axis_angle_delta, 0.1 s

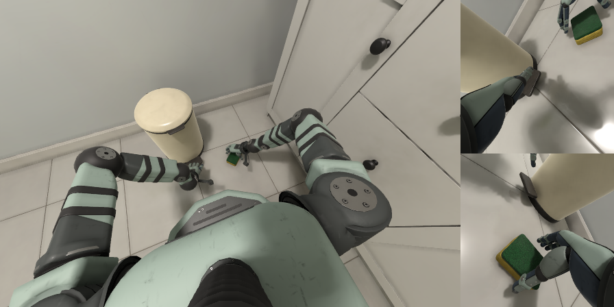R 472 -194 44, 1 -1 -100, 74 67 0, 81, tips 13 -10 103, 18 89 104, 3 90 105, -11 90 102. L 398 44 97, -13 3 -99, -98 16 13, 22, tips 46 -87 63, 22 -118 85, 3 -126 90, -15 -121 82. Camera 111 -24 873, 41 -16 -90, -37 -93 0

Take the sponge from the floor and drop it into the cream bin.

right position: 0.0 0.0 -1.8; rotation: 0.02 -0.81 -0.58 0.2
left position: 0.0 0.0 0.0; gripper: 2.2; thumb: 0.0 0.0 0.0; index: 0.0 -0.3 -0.4; middle: 0.0 -0.3 -0.4; ring: 0.0 0.0 0.0
